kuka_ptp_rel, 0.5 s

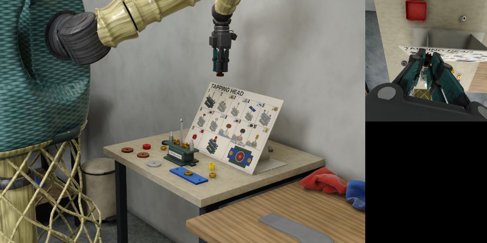R joints 120 31 51 94 -64 -68 -109, 797 -142 341, -1 0 -100, -37 -93 0, 14. Torso joints 830. Base. Camera -811 -1478 708, 69 67 -28, 70 -72 1

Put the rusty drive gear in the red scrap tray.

PTP_REL {A1 -3.19, A2 -2.81, A3 1.97, A4 -8.90, A5 1.22, A6 -2.28, A7 -13.59}
GRIP(0.0)
SET_torso({t1 -0.9})
